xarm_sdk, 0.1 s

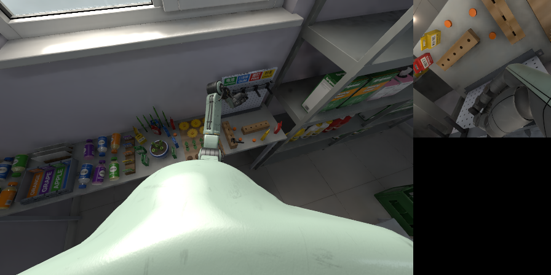R 702 -334 1067, 37 -92 -9, 3 11 -99, 0, tips 19 46 148, 30 62 150, 7 65 149, -14 52 67. Base. Camera 96 -9 1679, 50 -7 -87, -14 -99 0
arm.set_servo_cartesian([701.9, -334.5, 1066.9, -95.0, 4.0, -158.4])
arm.set_gripper_position(0)
arm.move_thumb(18.8, 46.4, 147.9)
arm.move_index(30.4, 62.1, 150.1)
arm.move_middle(7.1, 64.9, 149.1)
arm.move_ring(-14.2, 51.9, 67.4)
base.move(0.0, 0.0, 0.0)

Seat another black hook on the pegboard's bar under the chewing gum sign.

arm.set_servo_cartesian([701.7, -334.3, 1064.0, -95.1, 5.4, -158.2])
arm.move_thumb(21.8, 71.3, 137.9)
arm.move_index(26.9, 47.5, 143.8)
arm.move_middle(6.7, 53.5, 143.3)
arm.move_ring(-14.3, 51.9, 67.4)
base.move(-0.1, 0.0, 0.0)
